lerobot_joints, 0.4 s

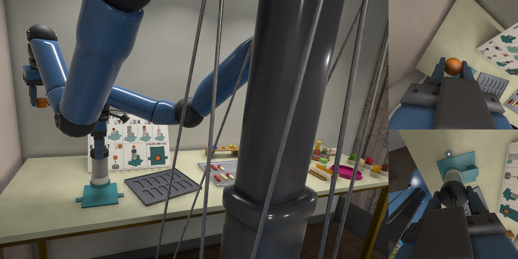R joints -44 35 69 0 -103 -30, 502 168 968, 0 1 -100, 96 -28 0, 61. L joints 12 32 105 1 -115 0, 635 330 1132, 34 6 -94, 20 -98 0, 37. Torso joints 770. Base. Camera -337 355 1298, 79 -56 -26, -56 -83 9
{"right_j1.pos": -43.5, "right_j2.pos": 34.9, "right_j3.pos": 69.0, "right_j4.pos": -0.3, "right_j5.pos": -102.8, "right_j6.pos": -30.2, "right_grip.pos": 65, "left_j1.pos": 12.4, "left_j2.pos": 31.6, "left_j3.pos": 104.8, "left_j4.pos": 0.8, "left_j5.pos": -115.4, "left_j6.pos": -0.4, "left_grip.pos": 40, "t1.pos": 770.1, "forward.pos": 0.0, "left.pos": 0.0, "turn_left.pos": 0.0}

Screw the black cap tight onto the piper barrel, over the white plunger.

{"right_j1.pos": -43.6, "right_j2.pos": 35.1, "right_j3.pos": 68.5, "right_j4.pos": -0.7, "right_j5.pos": -102.5, "right_j6.pos": 23.0, "right_grip.pos": 59, "left_j1.pos": 12.4, "left_j2.pos": 31.7, "left_j3.pos": 104.7, "left_j4.pos": 0.9, "left_j5.pos": -115.3, "left_j6.pos": -0.4, "left_grip.pos": 0, "t1.pos": 770.1, "forward.pos": 0.0, "left.pos": 0.0, "turn_left.pos": 0.0}
